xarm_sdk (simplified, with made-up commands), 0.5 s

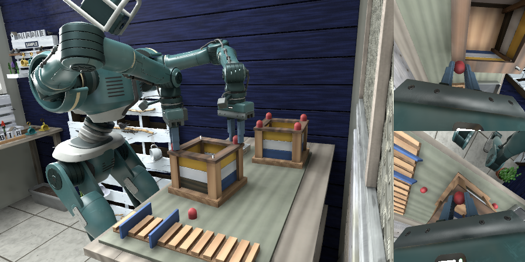R 342 -55 172, 0 0 -100, -69 73 0, 24. L 501 66 172, 1 1 -100, -95 31 0, 24. Base. Camera 820 -773 451, -47 84 -27, 88 47 -6
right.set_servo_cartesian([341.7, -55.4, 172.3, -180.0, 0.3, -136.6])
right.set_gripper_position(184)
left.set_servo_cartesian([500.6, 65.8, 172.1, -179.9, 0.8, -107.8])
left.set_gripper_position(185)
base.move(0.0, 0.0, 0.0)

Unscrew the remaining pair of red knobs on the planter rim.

right.set_servo_cartesian([342.9, -55.8, 171.4, -179.8, -0.2, -72.5])
right.set_gripper_position(120)
left.set_servo_cartesian([500.1, 66.7, 172.0, -179.3, 0.2, -43.6])
left.set_gripper_position(120)
